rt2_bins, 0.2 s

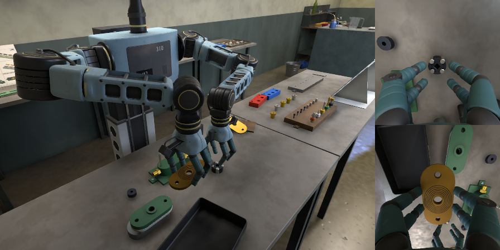R 501 -182 152, -1 1 -100, -99 -11 1, 52, tips 19 -33 130, 19 35 131, -19 35 131, -19 -33 131. L 442 20 63, 1 0 -100, 100 -2 1, 38, tips 19 27 130, 19 -27 131, -19 -27 131, -19 27 131. Base. Camera 834 -503 554, -63 60 -49, 70 72 -2

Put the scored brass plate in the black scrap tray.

0 161 112 125 127 127 134 172 128 128 128 128 128 128 128 128 128 128 128 128 128 128 128 128 128 128 167 128 128 128 128 128 128 128 128 128 128 128 128 128 128 128
